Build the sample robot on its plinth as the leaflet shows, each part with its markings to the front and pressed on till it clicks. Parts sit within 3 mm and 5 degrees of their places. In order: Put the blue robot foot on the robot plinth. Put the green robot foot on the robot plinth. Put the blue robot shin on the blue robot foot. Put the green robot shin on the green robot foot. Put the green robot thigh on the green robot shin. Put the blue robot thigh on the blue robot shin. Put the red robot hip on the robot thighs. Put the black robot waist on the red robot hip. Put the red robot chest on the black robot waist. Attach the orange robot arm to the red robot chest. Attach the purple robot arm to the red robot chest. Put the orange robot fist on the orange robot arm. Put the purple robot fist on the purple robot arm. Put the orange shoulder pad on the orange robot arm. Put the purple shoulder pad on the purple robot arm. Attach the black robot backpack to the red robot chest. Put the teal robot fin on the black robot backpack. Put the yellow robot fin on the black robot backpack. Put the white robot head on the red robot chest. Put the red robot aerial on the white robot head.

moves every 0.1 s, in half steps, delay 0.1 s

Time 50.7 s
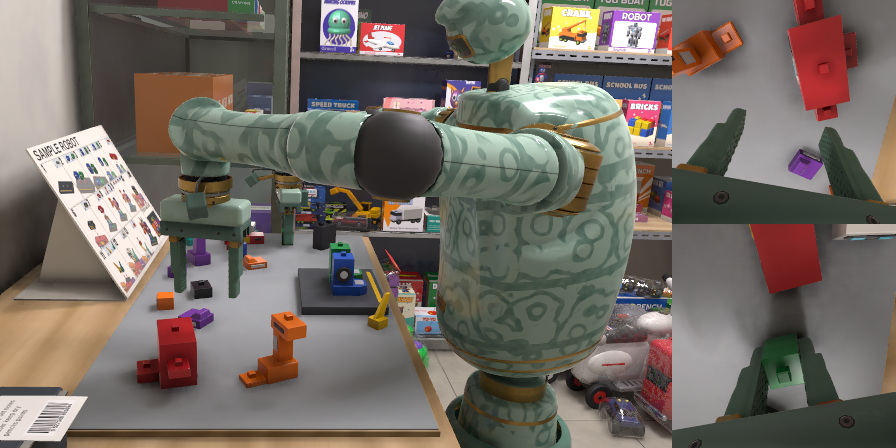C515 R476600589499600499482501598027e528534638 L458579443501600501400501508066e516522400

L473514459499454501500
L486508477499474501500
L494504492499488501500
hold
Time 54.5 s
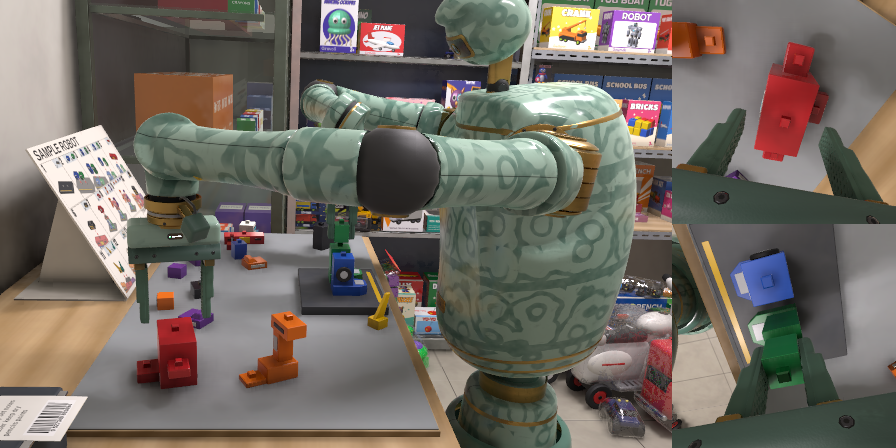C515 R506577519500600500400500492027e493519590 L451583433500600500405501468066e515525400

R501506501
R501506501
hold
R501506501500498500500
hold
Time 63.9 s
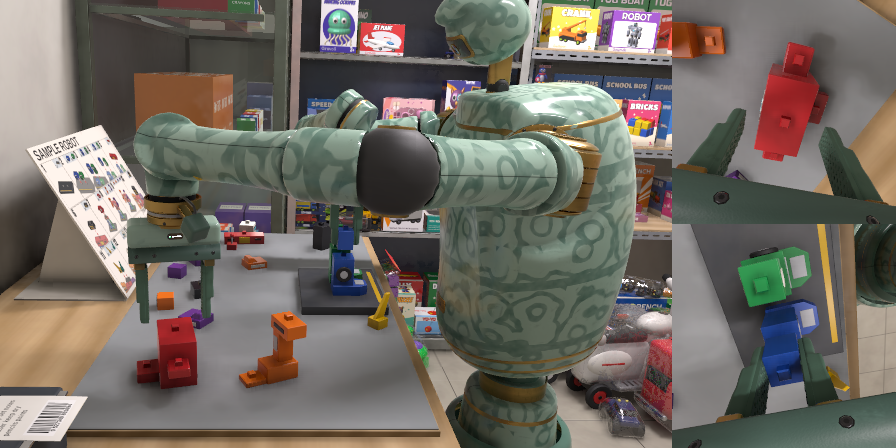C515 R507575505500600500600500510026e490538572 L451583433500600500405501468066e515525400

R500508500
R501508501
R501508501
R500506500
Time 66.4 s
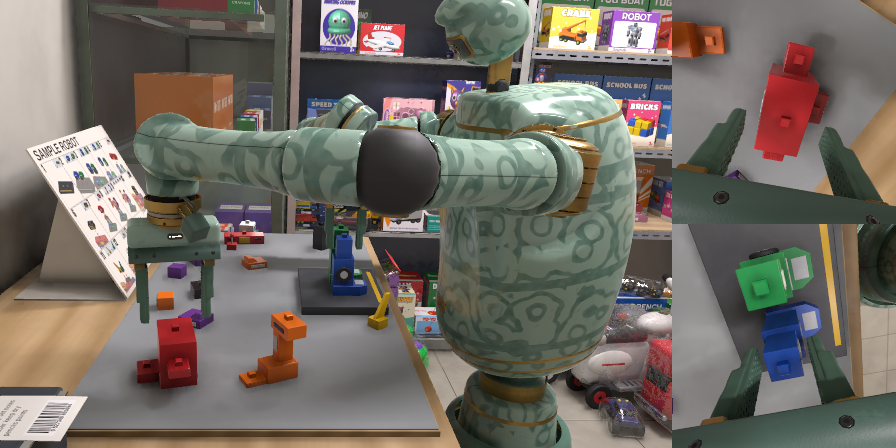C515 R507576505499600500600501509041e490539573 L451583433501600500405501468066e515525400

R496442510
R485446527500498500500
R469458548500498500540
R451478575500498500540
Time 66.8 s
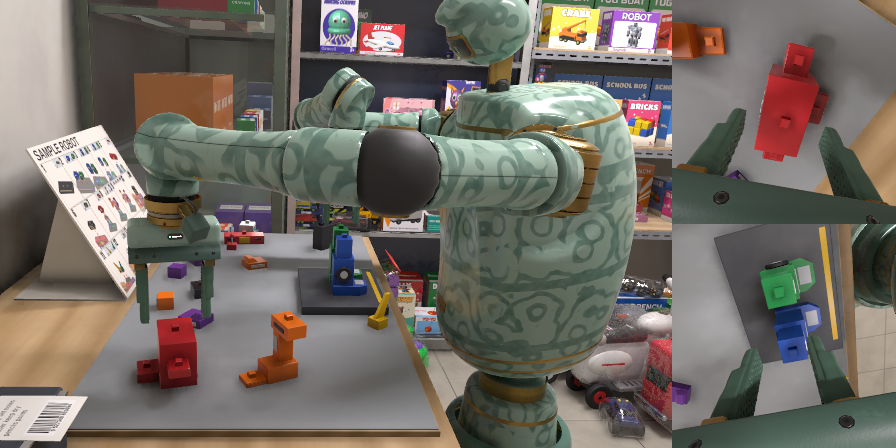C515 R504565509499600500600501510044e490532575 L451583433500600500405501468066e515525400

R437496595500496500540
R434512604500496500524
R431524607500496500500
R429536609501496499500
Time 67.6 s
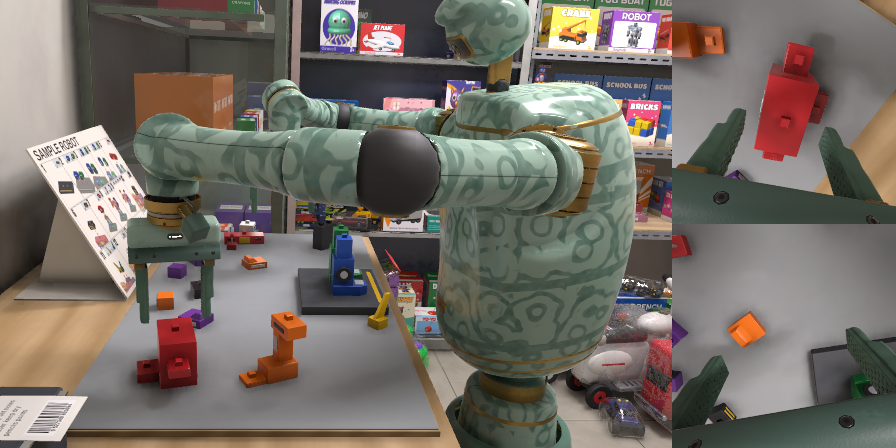C515 R474574554500600499599500516106e504532616 L451583433500600500405501468066e515525400

R429548609501496501500
R431548607501496501500
R434546601
R445542584501498501500
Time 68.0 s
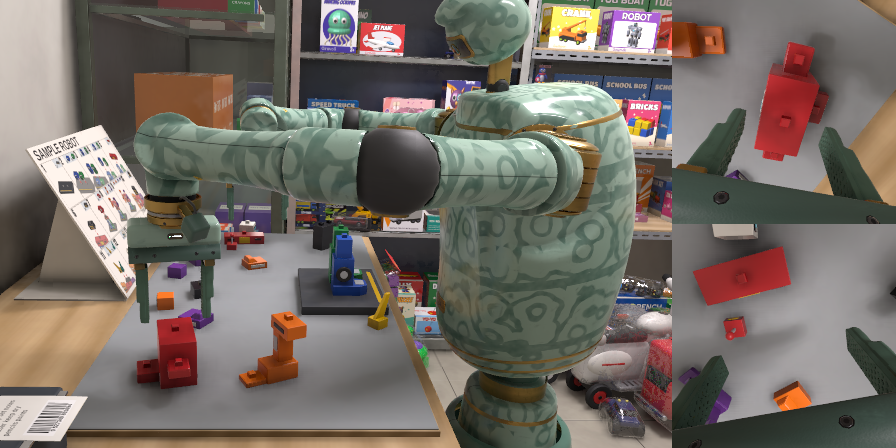C515 R459584578500600499598500519106e512535626 L451583433500600500405500468066e515525400

R461536560501498501500
R478526534
R490516513
hold
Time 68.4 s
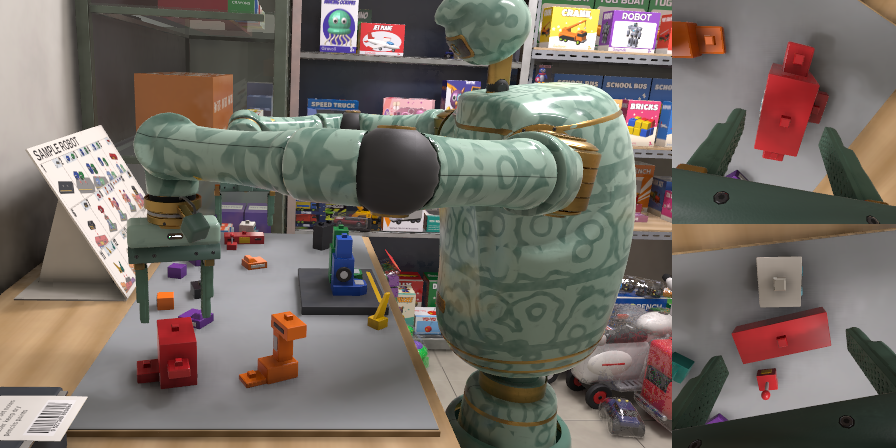C515 R451591589500600499598500520106e513537627 L451583433500600500405501468066e515525400

hold
hold
hold
R500510500
R501520499
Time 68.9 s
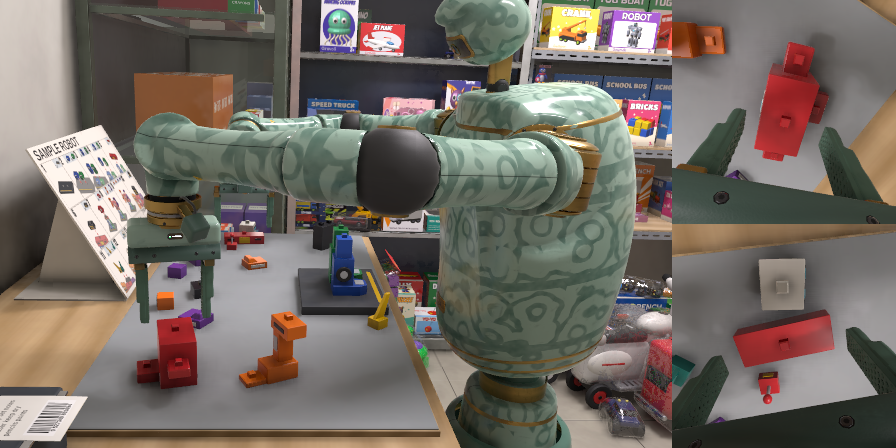C515 R451592589499600499598501520106e513538626 L451583433500600500405501468066e515525400

R503528500
R503530500
R500526500
R500520500500500500460
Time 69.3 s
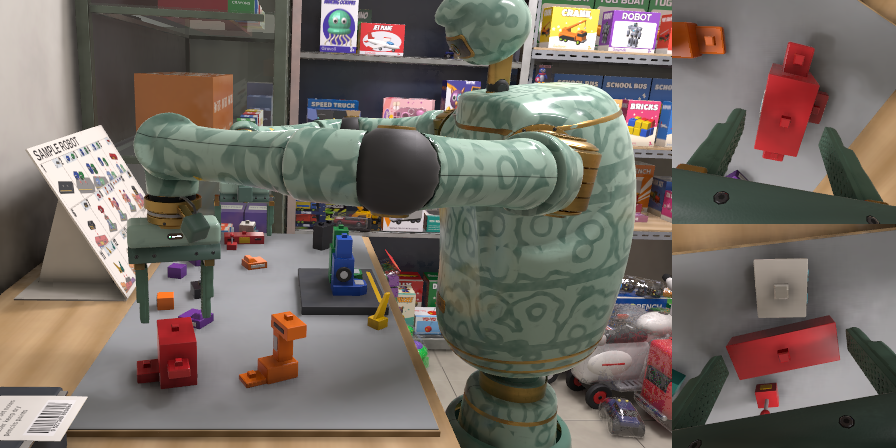C515 R451597589499600499598501519106e513540626 L451583433500600500405501468066e515525400

R503510500500500500460
R503502500499500501460
R501500501499500501490
R500500500500500500490
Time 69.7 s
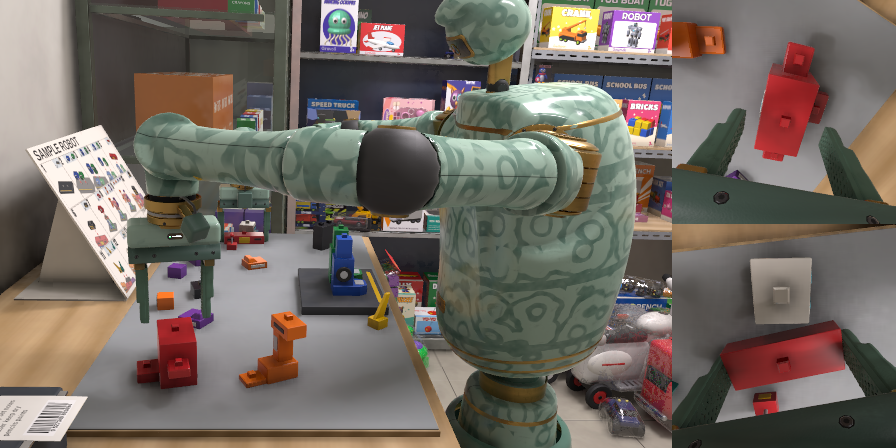C515 R451600589499600499598501519091e513542626 L451583433500600500405501468066e515525400

R500500500500500500490
hold
hold
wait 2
R501492501
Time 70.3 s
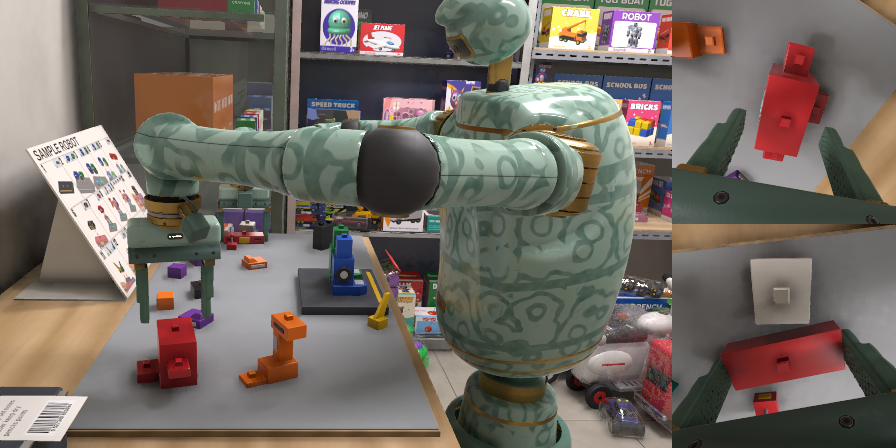C515 R451600589499600499598501519091e513542626 L451583433500600500405501468066e515525400

R503482500
R503464497501498501500
R506448491500496500500
R518436476500488500500
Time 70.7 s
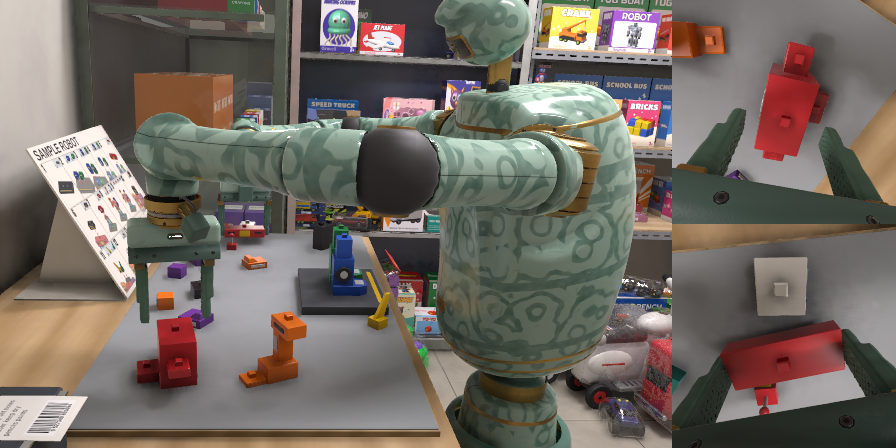C515 R451595589498600499598502521091e514540627 L451583433501600500405501468066e515525400

R531428457501476499500
R545426437501466499500
R559424420499458499500
R566424410499452499500
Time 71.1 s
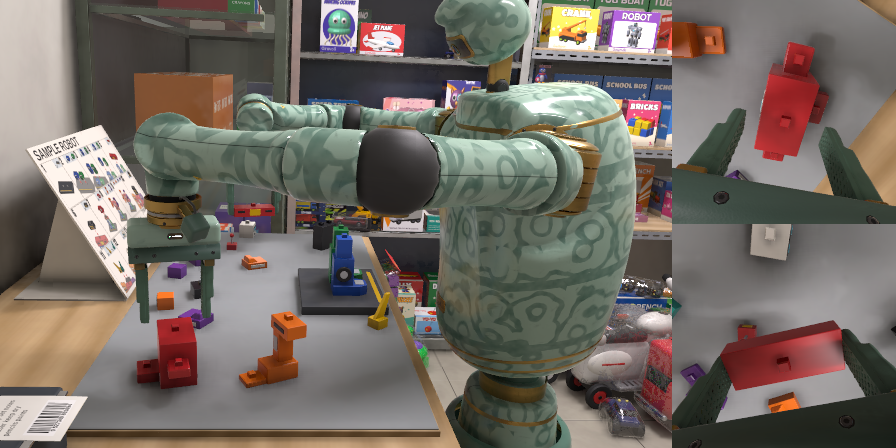C515 R459579578499600499592502540091e513533627 L451583433501600500405501468066e515525400

R566426408501450499500
R569430405501448499500
R569436405499448499500
R570452406499448499500
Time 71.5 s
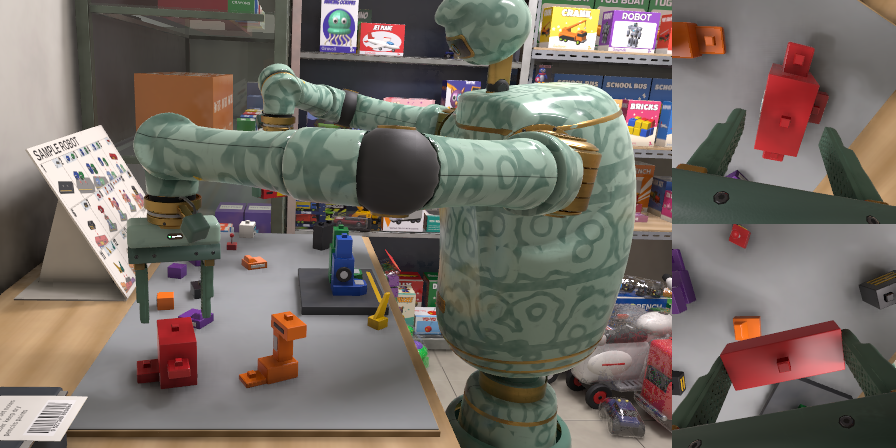C515 R474564557499600500570501572091e508524621 L451583433501600500405501468066e515525400

R569470408499450499500
R567486406500450497500
R569498405500448497500
R569508405499448499500
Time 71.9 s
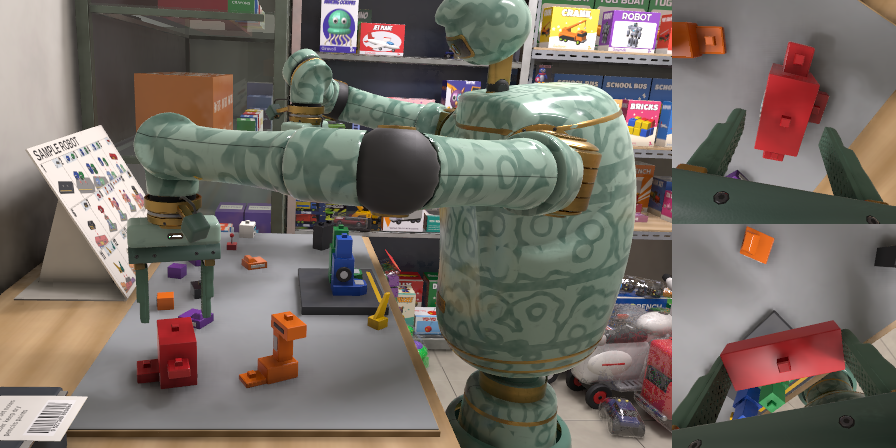C515 R489558537499600501537500593091e501519609 L451583433501600500405501468066e515525400

R566518408499450499500
R562524415499454499500
R552528428497462500500
R538526450497474500500
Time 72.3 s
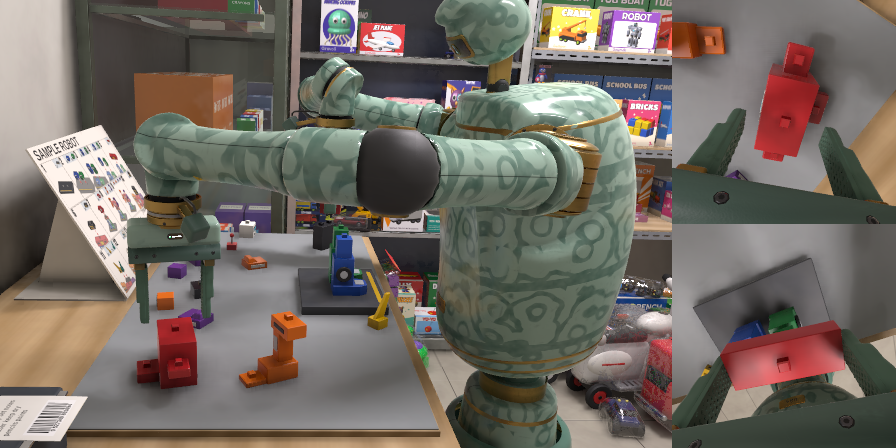C515 R502563518499600501502499600091e493519590 L451583433501600500405501468066e515525400

R524522470499484499500
R513516484499492499500
R503510494
hold
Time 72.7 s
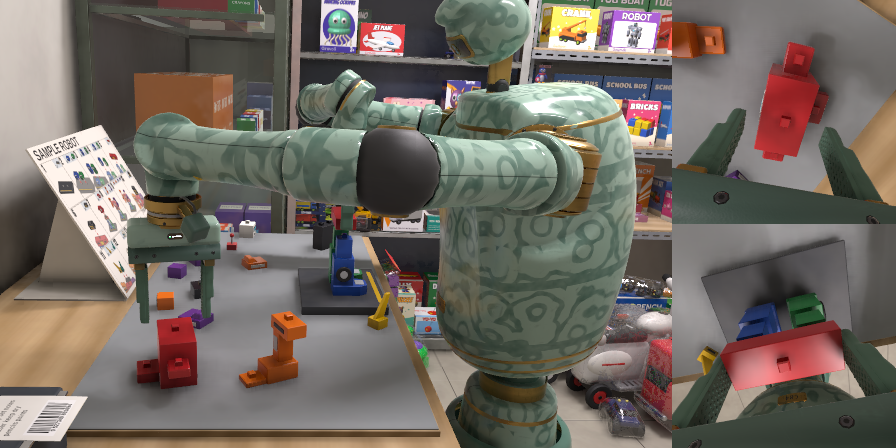C515 R507567512500600500491500600091e491522582 L451583433500600500405501469066e515525400

hold
R503500500
hold
hold
R500504500
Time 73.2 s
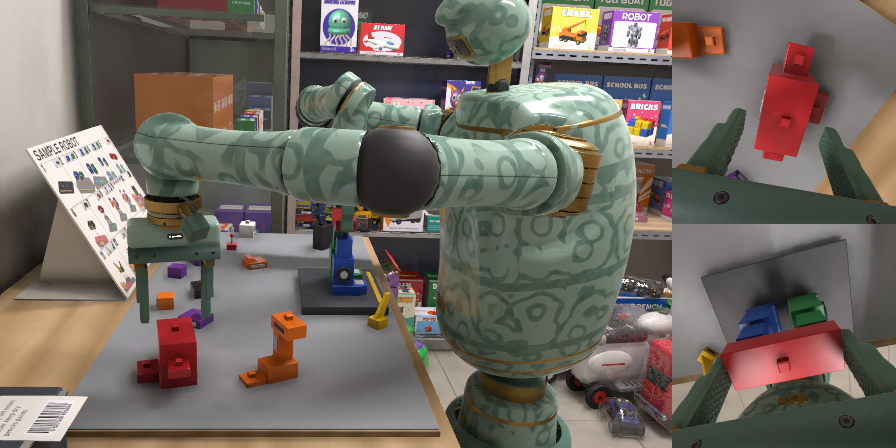C515 R507568512500600500491500600091e491523582 L451583433500600500405501468066e515525400

R500508500
R503508500
R503508500
R501508501
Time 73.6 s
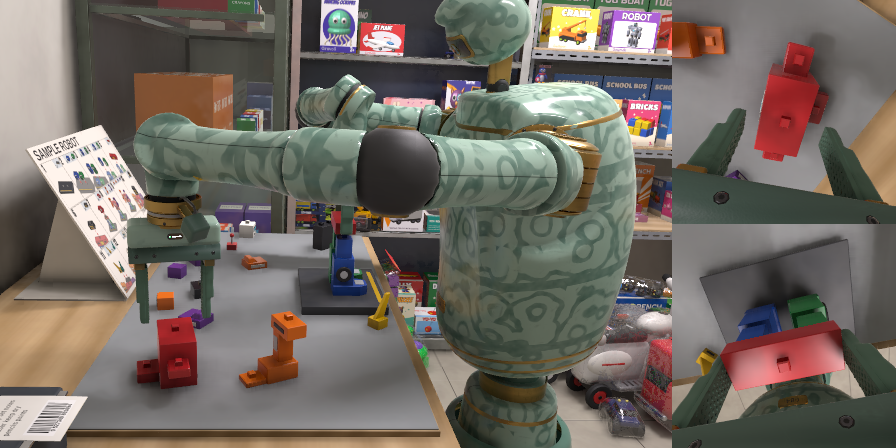C515 R507569512500600500491500600091e491524582 L451583433501600500405501468066e515525400

R501506501
hold
hold
hold
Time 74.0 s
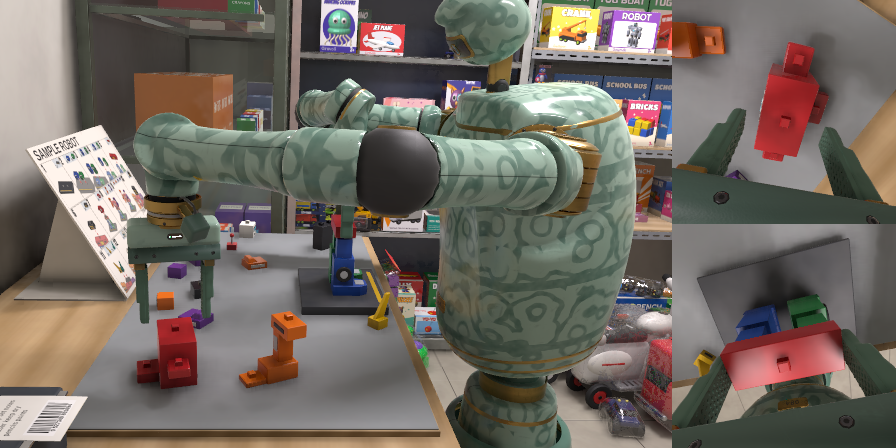C515 R507571512500600500491500600091e491525582 L451583433500600500405501468066e515525400

R500508500
R500514500
R501512499
hold
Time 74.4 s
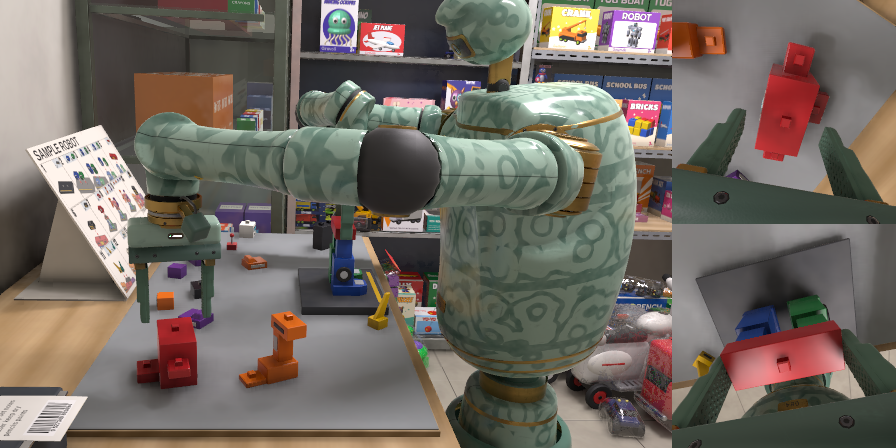C515 R507571512499600501492499600091e491525582 L451583433500600500405500468066e515525400

R500504500
R501496501
R503494500
hold
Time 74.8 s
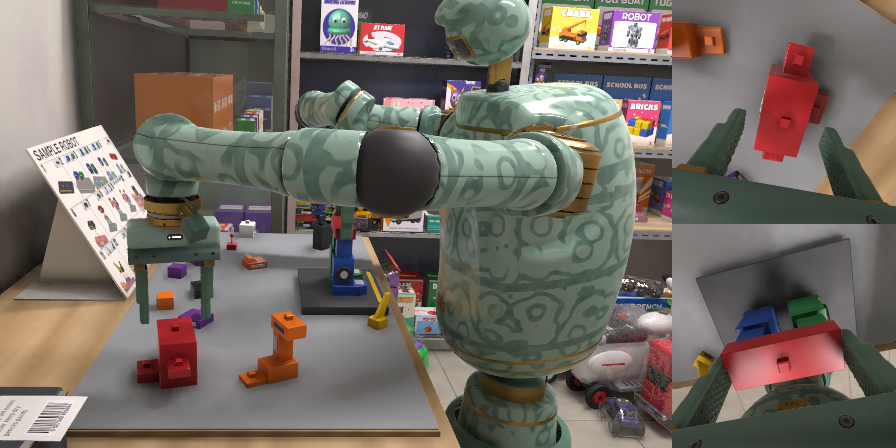C515 R507571512500600500491500600091e491525582 L451584433501600500405501468066e515525400

hold
hold
R501494501500498500515
hold
hold
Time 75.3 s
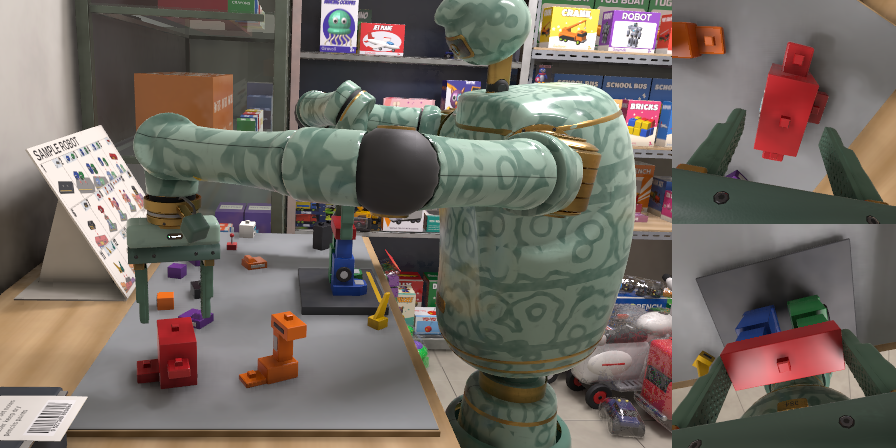C515 R507571512499600501491499600103e491525582 L451583433501600500405501468066e515525400

hold
hold
hold
hold
R501488499
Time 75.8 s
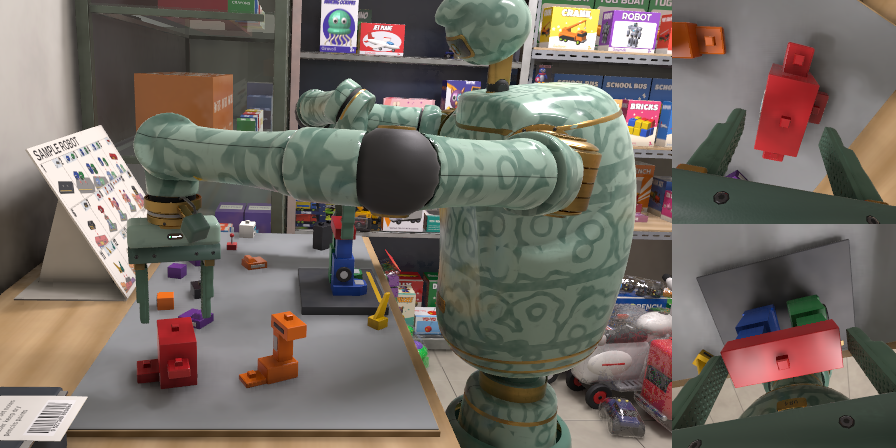C515 R507571513499600500491499600106e491524582 L451583433500600500405501468066e515525400

R499474499500502500500
R490460499500508500500
R477450497500514500460
R453460496500526500460
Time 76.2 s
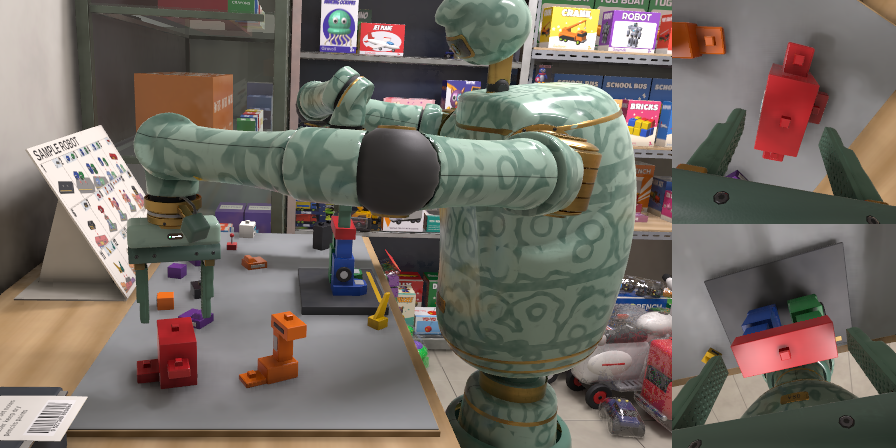C515 R505564512500600500495500600106e491521582 L451583433500600500405501468066e515525400

R432482492500540500460e500498500
R412506489500550500478
R402524488500556500500
R398540487500560503500
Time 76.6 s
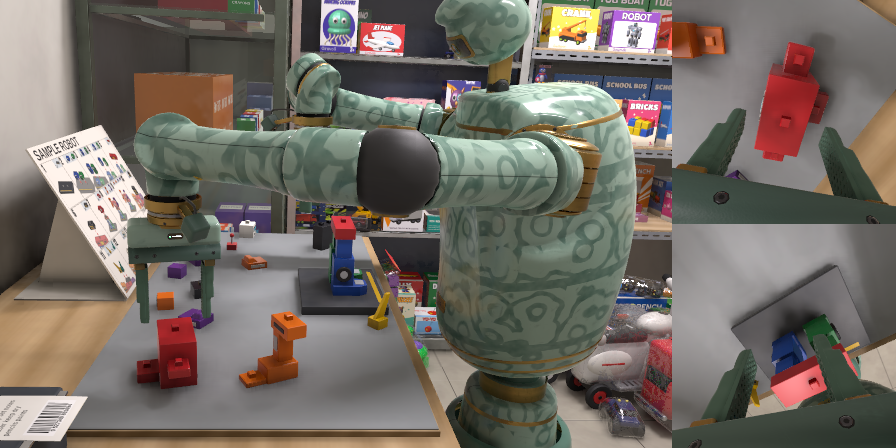C515 R488561510501600500527500596052e491519581 L451583433500600500405500468066e515525400

R400554488500560503500
R400562488500558503500
R397568488500558503500
R401570487500558503500
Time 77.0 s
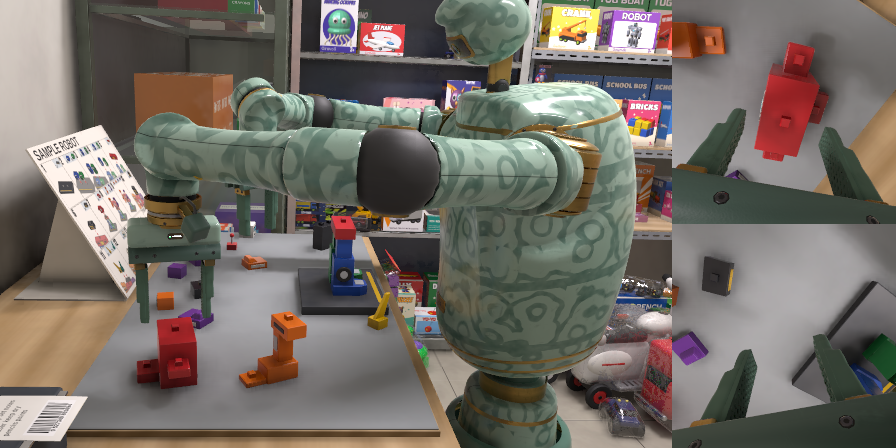C515 R466573507501600500567500575052e490526576 L451583433500600500405500468066e515525400

R408570488500556503500
R425562491499544504500
R443554495499532504500
R467536496500518503500
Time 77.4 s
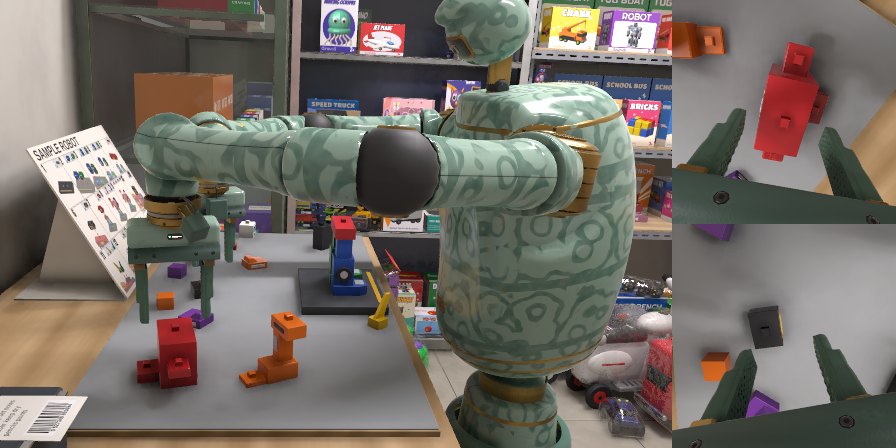C515 R447587505500600499589500545052e490535564 L451583433500600500405500468066e515525400

R487522496500508503500
R496510499
R500502500
hold
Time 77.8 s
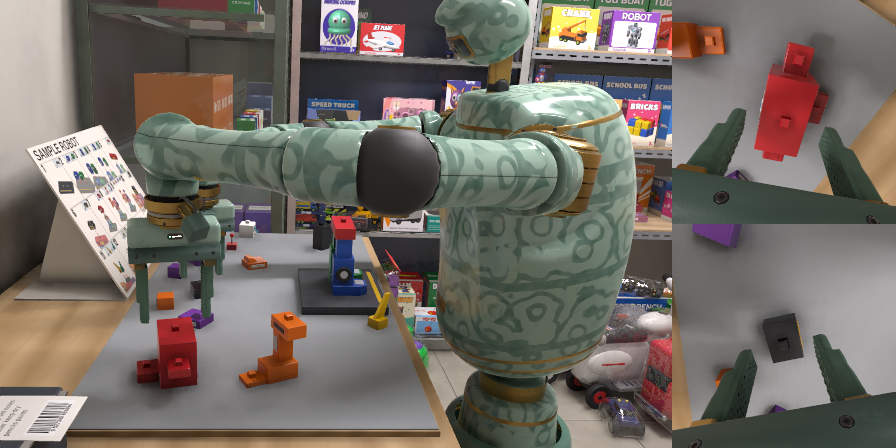C515 R444592504500600500592501539052e491538560 L451583433500600500405501468066e515525400

hold
R500510500
R500520500500502500500
R503526500
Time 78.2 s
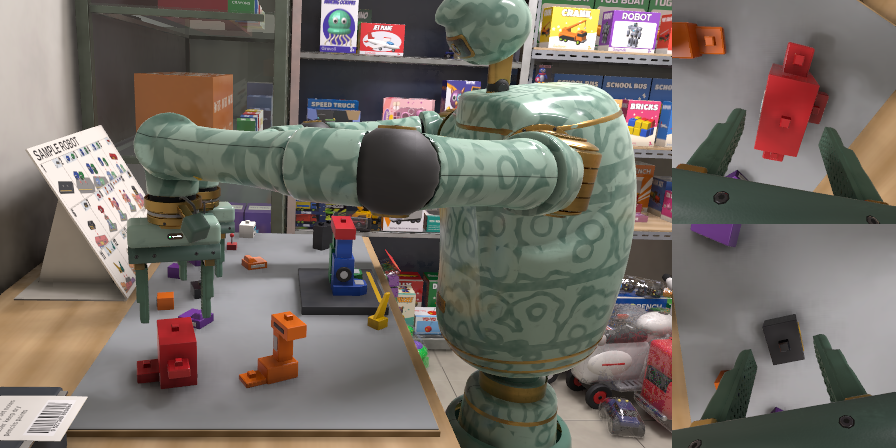C515 R443593504499600499592501539052e491538560 L451583433500600500405501468066e515525400

R503528500
R501526501
R501520499500500500460
R501510499500500500460
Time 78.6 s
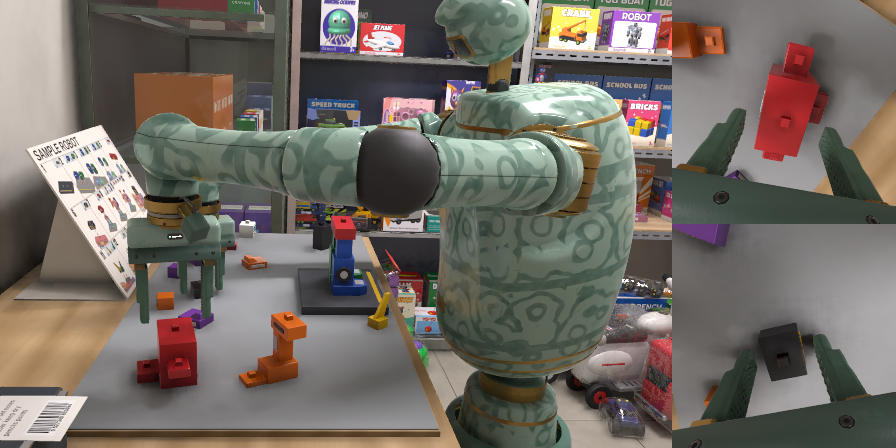C515 R444599504499600500592501539052e491542559 L451583433500600500405501468066e515525400

R501502501499500501460
R501500501
hold
hold
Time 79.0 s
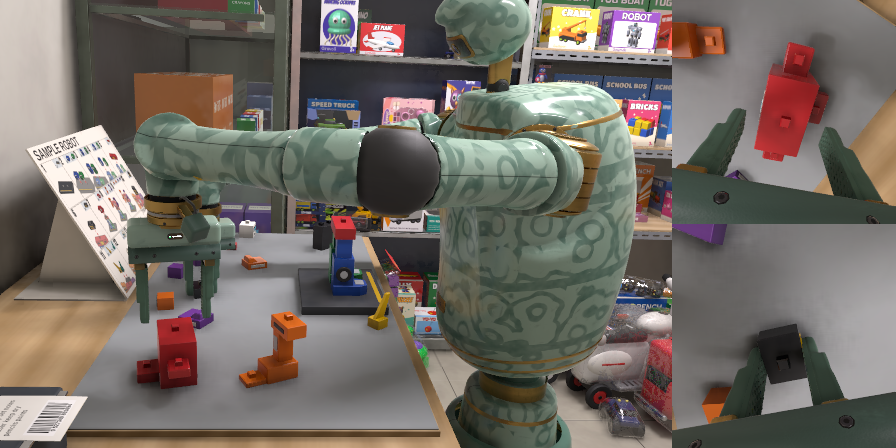C515 R444600504499600499592501539032e491543560 L451583433500600500405501468066e515525400

R504490501
R510478501
R525458503500504500500
R548440505500508500500
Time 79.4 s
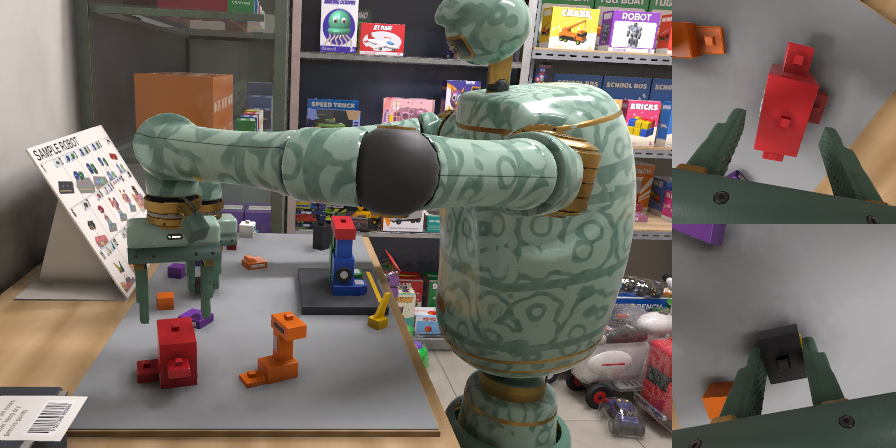C515 R445597504499600499592501538032e491542561 L451583433501600500405501468066e515525400

R572426509500510497500e496474552
R589416512500512497500e498472554
R598412512501514499500
R605414513501514499500
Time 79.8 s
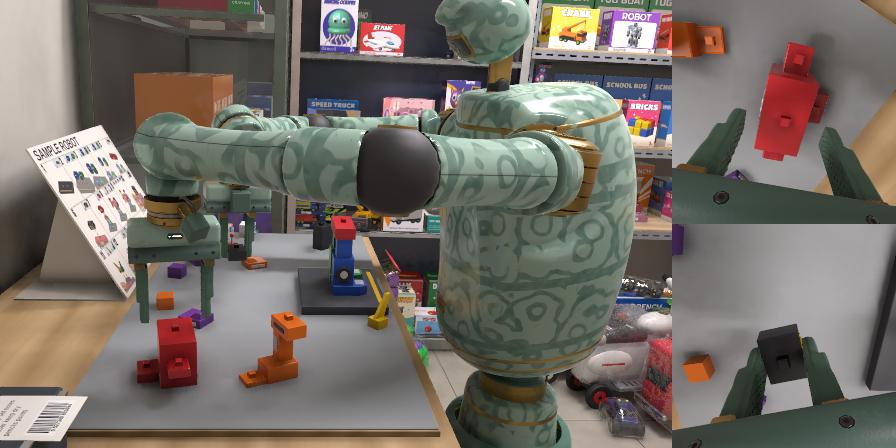C515 R462580507498600499595502530032e490536572 L451583433501600500405501468066e515525400

R606418512501514496500
R606426512501514496500
R605442513500514497500
R603458512500514497500
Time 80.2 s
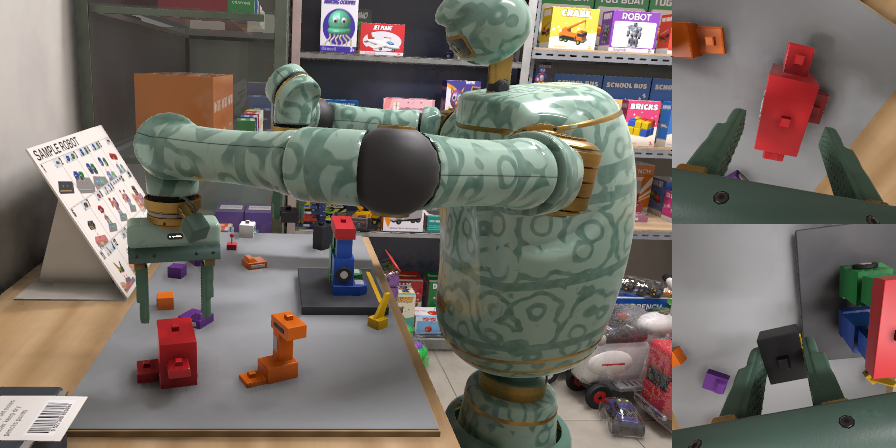C515 R485564509498600499598502520032e490528579 L451583433501600500405501468066e515525400

R593478511501514499500
R581492509501512499500
R558502507500508497500
R535506504500504497500
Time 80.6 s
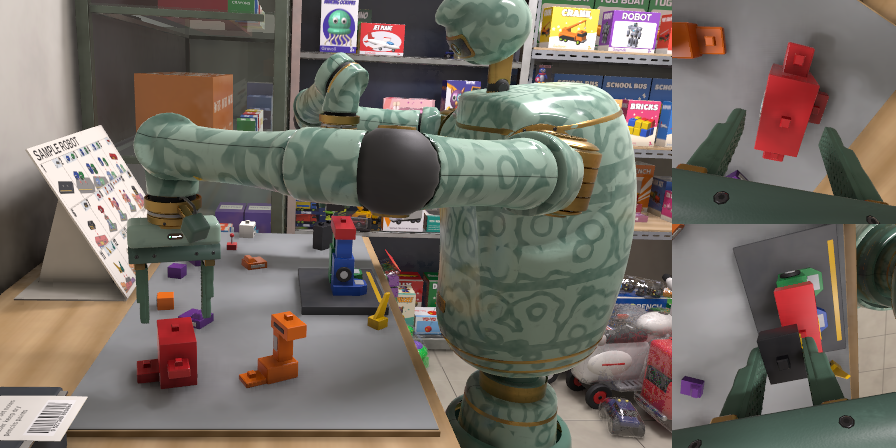C515 R504560512498600499599502511032e490528579 L451583433501600500405501468066e515525400

R518510501
R506510500
R501506499
R500502500
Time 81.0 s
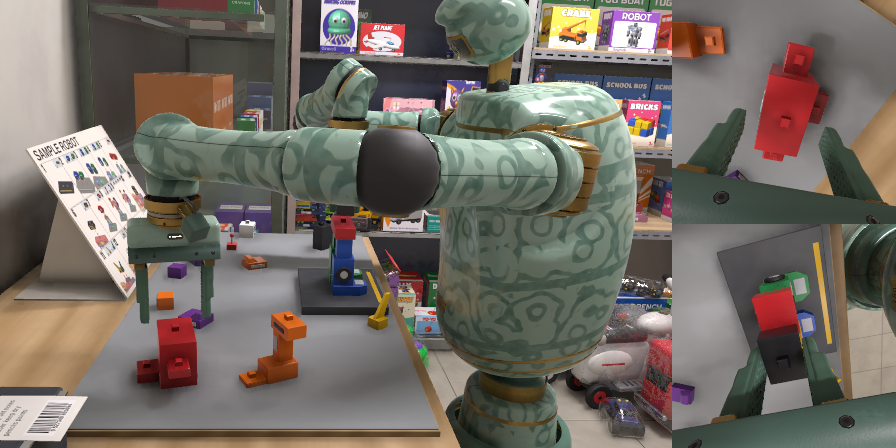C515 R507562512499600500600501509032e490530579 L451583433500600500405501468066e515525400

hold
hold
R501504501
R501508501
R503510500
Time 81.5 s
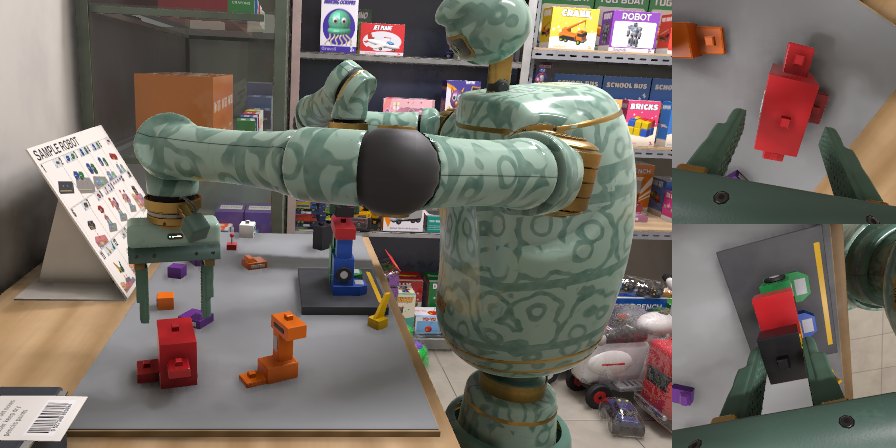C515 R507563512499600500600501509032e490531579 L451583433500600500405501468066e515525400

R503508500
R500506500
R500506500
hold
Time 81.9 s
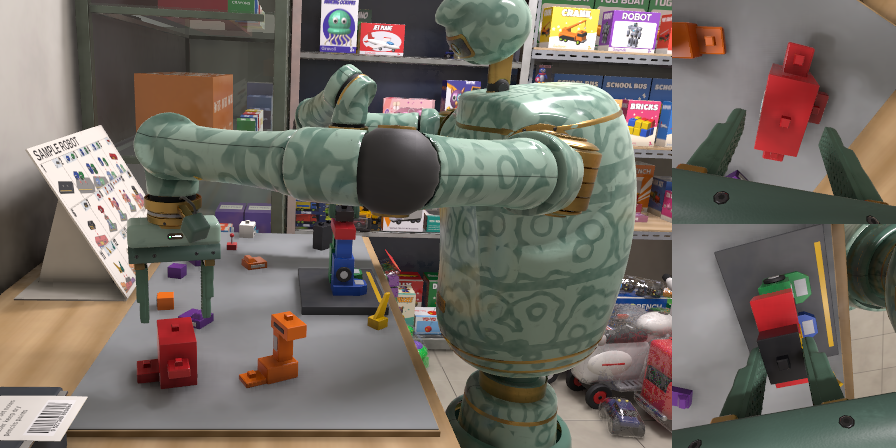C515 R507565512499600500600501509032e490532579 L451583433500600500405501468066e515525400

hold
hold
R501508501
R501514501
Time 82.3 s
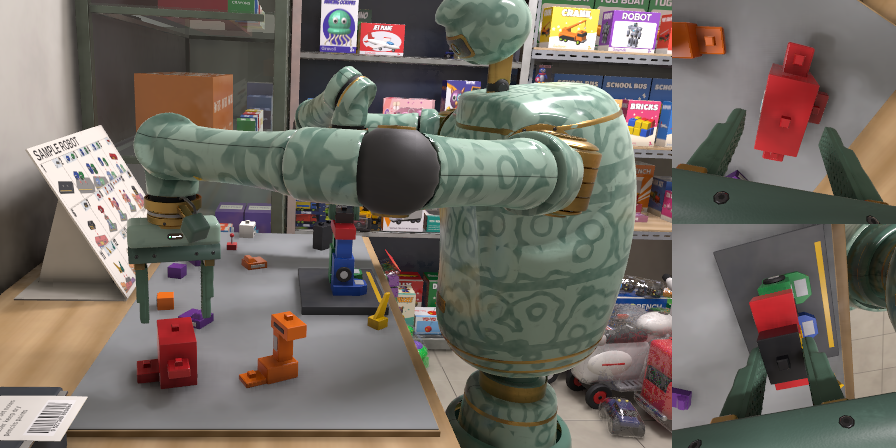C515 R507566512499600500600501509032e490533579 L451583433500600500405501468066e515525400

R501512501
R501512501501500499500
R501504501
R501496501
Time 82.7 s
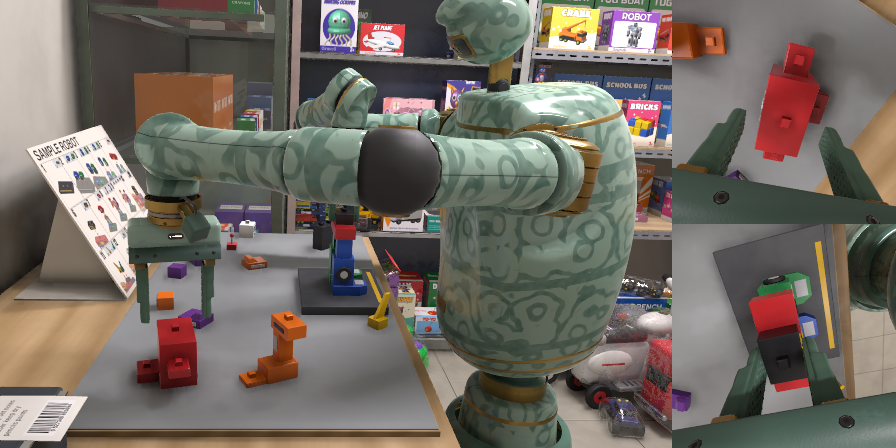C515 R507566512499600500600500509032e490533579 L451583433500600500405500468066e515525400

R501494501
hold
hold
hold
R501494501500500500514
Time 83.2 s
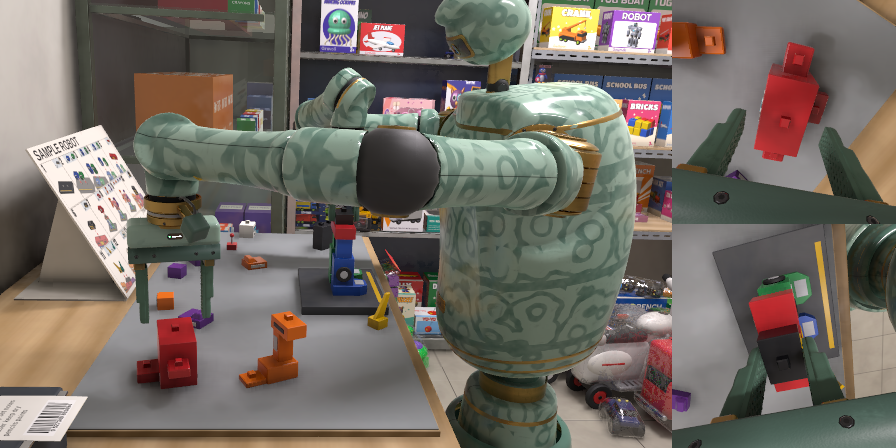C515 R507566512500600500600500509032e490533579 L451583433500600500405501468066e515525400

hold
hold
hold
hold
hold
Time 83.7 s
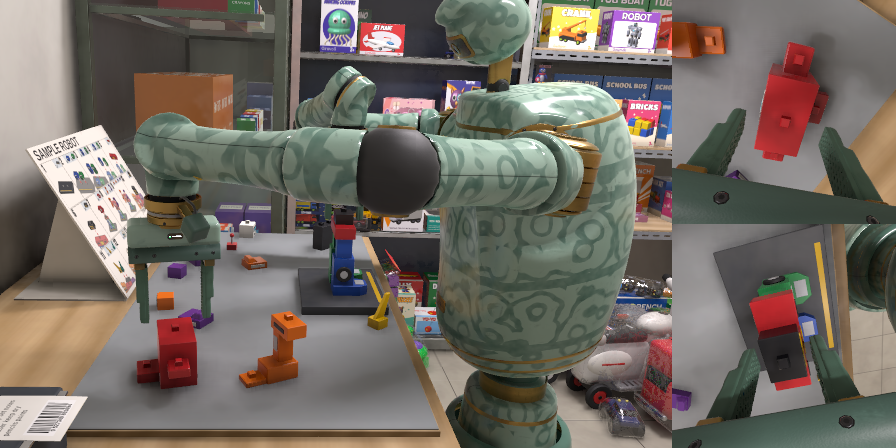C515 R507566512500600500600500509046e490533579 L451583433500600500405501468066e515525400

hold
R503488500 L500508500
R500476500 L500518500
R490460504500492500500 L501530501
R479448513501480501503 L501538501
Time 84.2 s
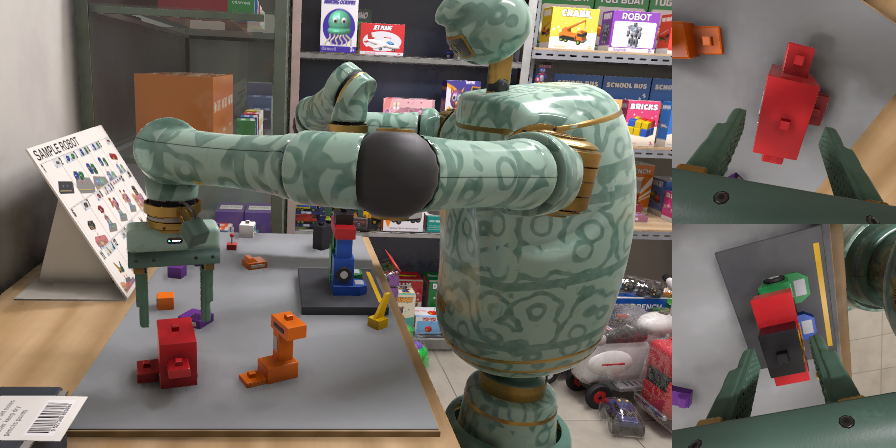C515 R507563512500600500600500509046e490531579 L451585433501600500405501468066e515526400

R458454526501462501500 L501538501
R438470537500444500500e513462549 L500534500
R423490547500430500500e515478556 L500526500
R411504553500420500500e517480556 L501518501
